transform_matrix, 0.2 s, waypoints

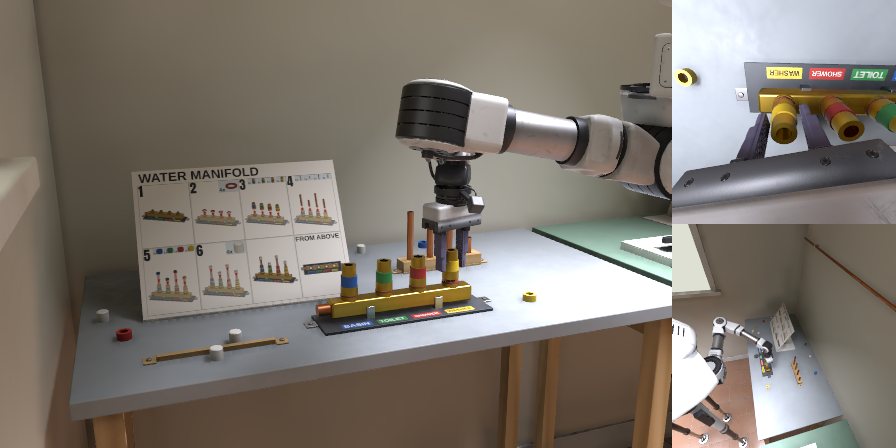R 610 -29 909, 0 0 -100, 27 96 0, 40. Base. Camera -32 1021 1292, 65 -72 -24, -75 -66 -2
matrix: -0.963 0.271 0.001 0.610 0.271 0.963 0.001 -0.029 -0.001 0.001 -1.000 0.909; gripper: 0.040
base: 0.000 0.000 0.000

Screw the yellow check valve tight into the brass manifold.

matrix: -0.977 -0.212 0.000 0.610 -0.212 0.977 0.001 -0.029 -0.001 0.001 -1.000 0.908
